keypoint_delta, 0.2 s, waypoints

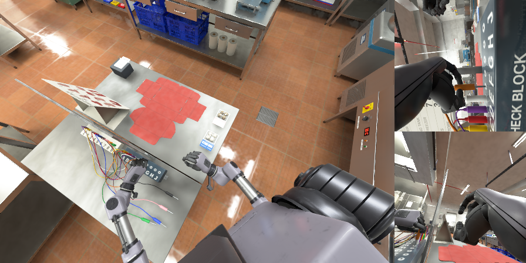R -70 686 107, -93 28 24, -16 -89 42, 8, tips 15 30 108, 22 63 109, 5 43 74, -11 40 66, -27 38 60. L -329 747 122, -33 42 85, -82 32 -48, 2, tips 13 -34 108, 22 -55 109, 5 -46 62, -12 -43 56, -28 -41 51. Base. Head -34 69. Camera 861, 0 93 36, 100 0 0

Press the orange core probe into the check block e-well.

R500500500501504498500496502t500500500i500500500m500500500r500501500l500501499 L500505499504499502496501498t503491496i499508495m500500500r500500500l500501500 B500500500
